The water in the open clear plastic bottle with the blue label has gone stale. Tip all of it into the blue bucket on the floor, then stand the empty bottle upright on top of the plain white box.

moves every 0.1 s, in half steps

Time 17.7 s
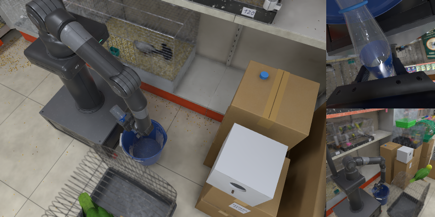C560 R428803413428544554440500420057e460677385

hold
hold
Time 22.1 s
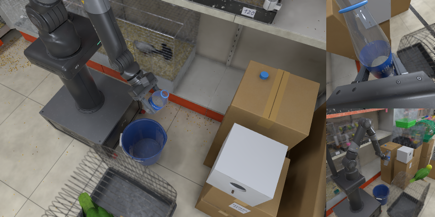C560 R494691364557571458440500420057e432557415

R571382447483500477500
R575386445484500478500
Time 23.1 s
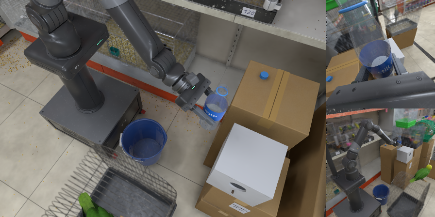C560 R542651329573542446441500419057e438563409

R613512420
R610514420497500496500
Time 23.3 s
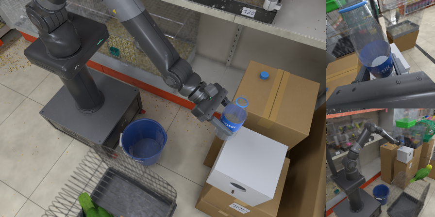C560 R554652320574540446441500420057e445572403

R600520426497500496500
R587530435497500496500
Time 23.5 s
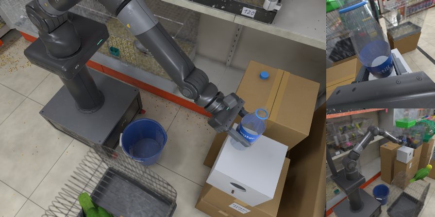C560 R565654313574539445441500419057e452582398

R557538458
R528544481
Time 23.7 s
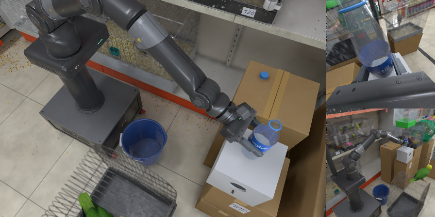C560 R571658307575538445441500419057e456591394

R510540494
R503534499
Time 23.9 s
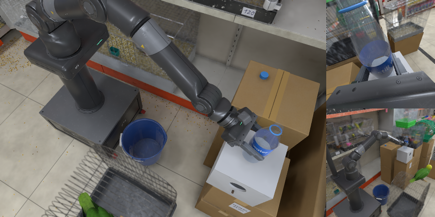C560 R573661307575538445441500419057e458595393

R500518500
R499508502
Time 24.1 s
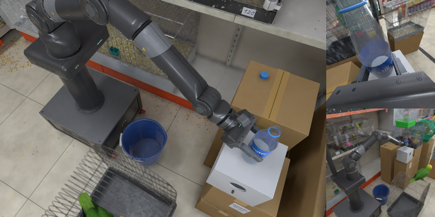C560 R573664307575538445441500419057e458596393

hold
hold
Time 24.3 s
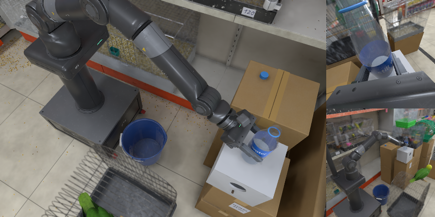C560 R573664307575537445441500419057e458596393

R498502499500500500540
R498500499500500500540
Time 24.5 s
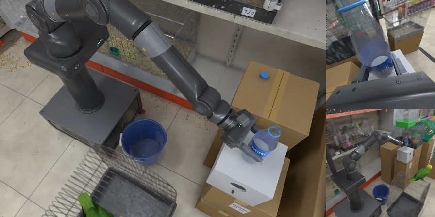C560 R573664307575538445441500419057e458596393

R500500500500500500540
R500500500500500500540
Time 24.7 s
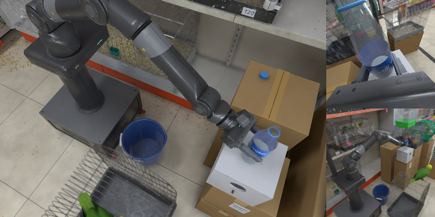C560 R573664307575538445441500419061e458596393

R500500500500500500540
R500498500500500500540
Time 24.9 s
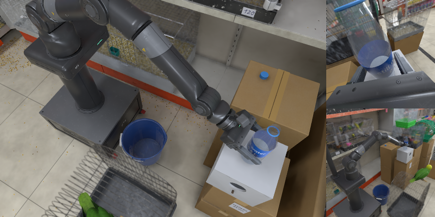C560 R573664307575538445441500419079e458596393

hold
hold
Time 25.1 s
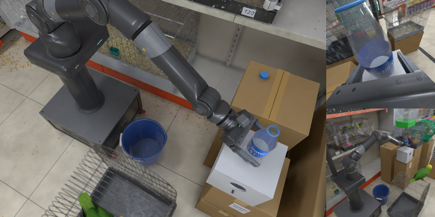C560 R573664307575538445441500419092e458596393

hold
hold
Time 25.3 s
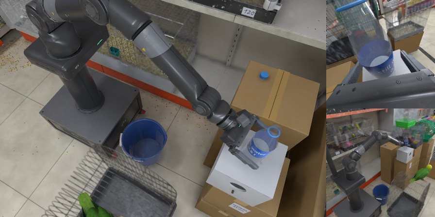C560 R573664307575538445441500419110e458596393

R493496505
R481492515
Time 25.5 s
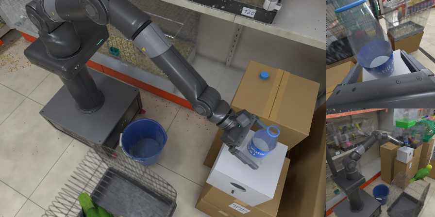C560 R572664307575538445441500419110e458595393

R463486528
R446482542
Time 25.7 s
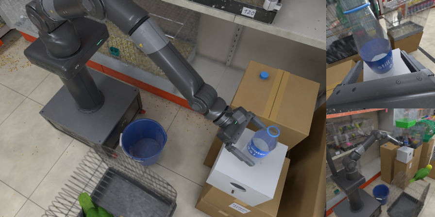C560 R570663309575538445441500419110e456590395

R435476549
R432474552
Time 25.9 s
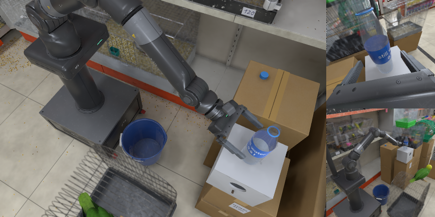C560 R564661314575537445441500419110e452583398

R430474551e462432541
R431474549
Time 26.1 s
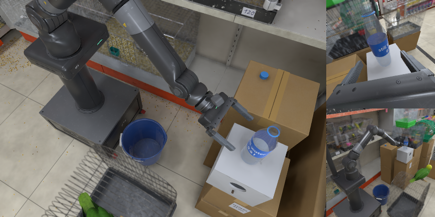C560 R556658319575537445441500419110e448575403

R441478543
R455484533
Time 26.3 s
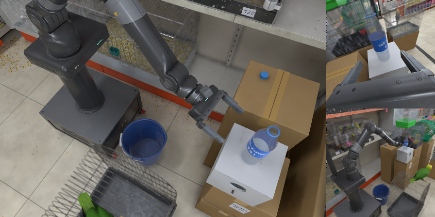C560 R549656324575537445441500419110e444570406

R475492521
R489496508
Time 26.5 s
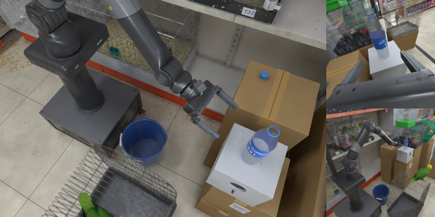C560 R545654327575538445441500419110e442567408

hold
hold
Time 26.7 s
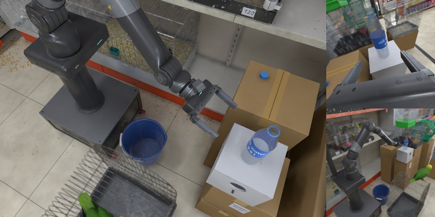C560 R544654328575538445441500419110e442567408

R500500500
hold
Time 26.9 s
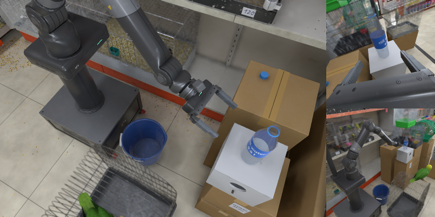C560 R544654328575538445441500419110e442567408

hold
hold
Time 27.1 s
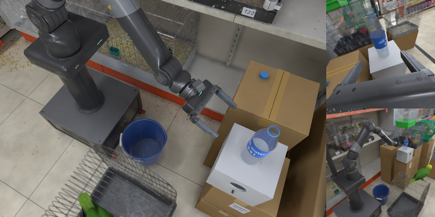C560 R544654328575538445441500419110e442567408

hold
hold
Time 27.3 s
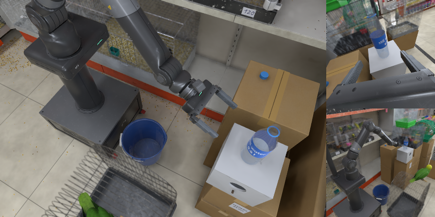C560 R544654328575538445441500419110e442567408

hold
hold
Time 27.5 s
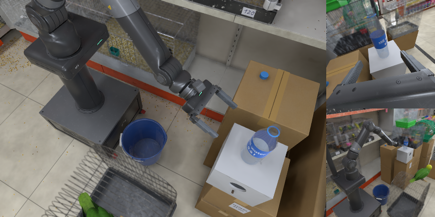C560 R544654328575538445441500419110e442567408

hold
hold
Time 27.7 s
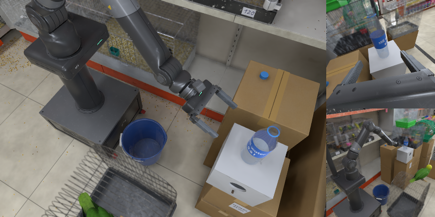C560 R544654328575538445441500419110e442567408

hold
hold
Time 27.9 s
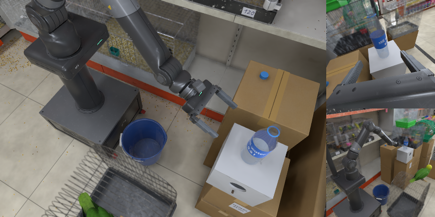C560 R544654328575538445441500419110e442567408

done
